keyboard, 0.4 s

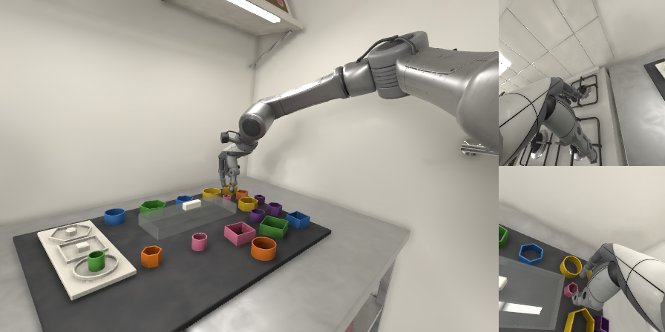R -46 245 764, 0 100 0, -51 1 86, 20, tips 14 25 134, 16 76 136, 7 47 80, -11 44 71. L -363 66 124, 0 100 0, 95 0 -30, 104, tips 9 10 133, 25 -112 135, 7 -113 135, -11 -113 131. Base. Camera 320, 2 23 97, 100 -9 0

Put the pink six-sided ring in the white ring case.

R> d1 f7 w2 x1
